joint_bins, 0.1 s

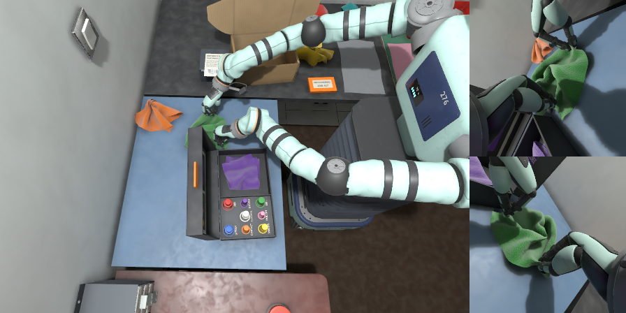R joints 64 30 -52 46 92 -48 -5, 666 -149 33, 0 10 -100, 83 56 5, 0, tips 12 30 105, 18 39 105, 5 41 104. L joints 80 11 -86 51 57 -61 78, 626 -26 33, 10 16 -98, -97 25 -6, 0, tips 13 -42 104, 19 -43 105, 4 -38 105. Torso joints 265. Base. Camera 600 379 870, -2 -39 -92, -100 1 2

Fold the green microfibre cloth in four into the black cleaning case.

126 133 127 138 126 127 136 0 128 128 128 128 128 128 128 128 128 129 131 129 135 128 123 132 0 128 128 128 128 128 128 128 128 128 128 128 128 128
